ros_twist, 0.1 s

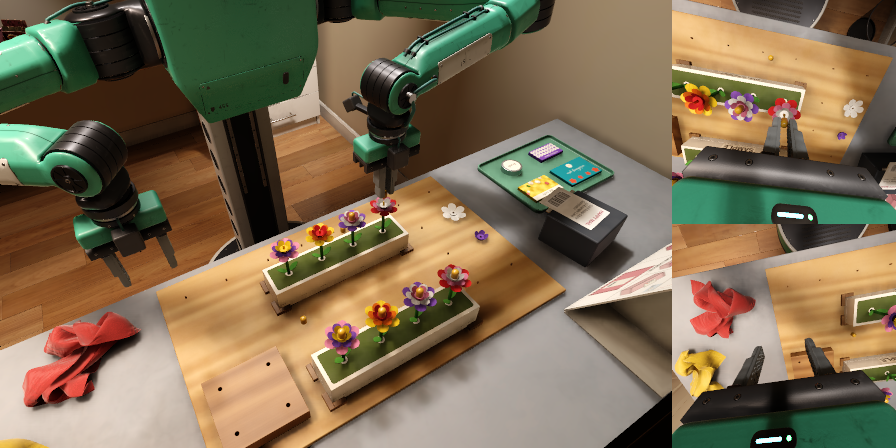R 477 -324 204, -1 0 -100, 0 100 0, 60. L 486 108 175, -1 0 -100, 0 100 0, 11. Base. Camera 1005 -261 709, -64 32 -70, 49 87 -5

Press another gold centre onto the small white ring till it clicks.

right_twist: {linear: {x: 0.000, y: 0.000, z: 0.000}, angular: {x: 0.00, y: 0.00, z: 0.00}}
right_gripper: {position: 0.061}
left_twist: {linear: {x: -0.001, y: 0.004, z: -0.044}, angular: {x: 0.00, y: 0.00, z: 0.00}}
left_gripper: {position: 0.000}
cmd_vel: {linear: {x: 0.000, y: 0.000}, angular: {z: 0.00}}
